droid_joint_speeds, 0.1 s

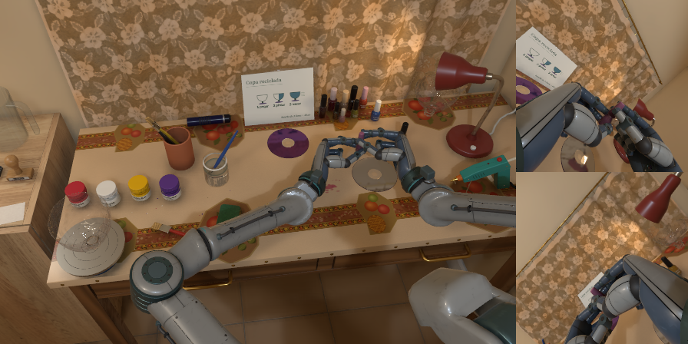R joints 145 35 30 118 -35 51 42, 618 -34 939, 45 89 -1, 88 -45 14, 8, tips 16 33 123, 23 56 121, 6 56 122, -8 29 63, -18 31 56. L joints 104 49 71 109 -37 27 26, 619 -24 906, 23 -97 0, -97 -22 -11, 10, tips 16 -34 122, 27 -58 122, 6 -59 122, -8 -29 63, -17 -31 56. Torso joints 543. Camera -84 227 1654, 65 -1 -76, -4 -100 -2

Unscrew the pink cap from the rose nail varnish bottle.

[0.04, 0.04, 0.00, 0.00, -0.05, -0.15, 0.07, 1.00, 0.000, 0.019, -0.020, -0.009, -0.019, -0.011, -0.003, -0.010, -0.010, 0.000, 0.000, 0.000, 0.000, 0.000, 0.000, -0.22, 0.01, 0.24, -0.09, -0.28, -0.23, 0.29, 1.00, 0.000, 0.000, 0.000, 0.012, -0.020, 0.018, 0.000, 0.000, 0.000, 0.000, 0.000, 0.000, 0.000, 0.000, 0.000, 0.000]
